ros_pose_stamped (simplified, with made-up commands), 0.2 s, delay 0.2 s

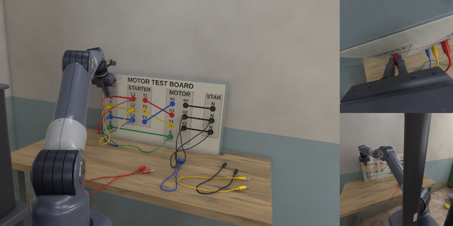R 722 257 236, 51 0 -86, 0 -100 0, 12. Base. Camera -459 -459 503, 92 30 -25, 32 -94 5
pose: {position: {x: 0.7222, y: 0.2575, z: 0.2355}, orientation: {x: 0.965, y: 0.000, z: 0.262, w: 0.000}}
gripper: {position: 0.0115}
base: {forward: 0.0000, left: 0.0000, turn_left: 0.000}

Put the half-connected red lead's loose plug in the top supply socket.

pose: {position: {x: 0.7202, y: 0.2567, z: 0.2407}, orientation: {x: 0.965, y: 0.000, z: 0.263, w: 0.000}}
gripper: {position: 0.0285}
base: {forward: -0.0003, left: -0.0001, turn_left: 0.000}
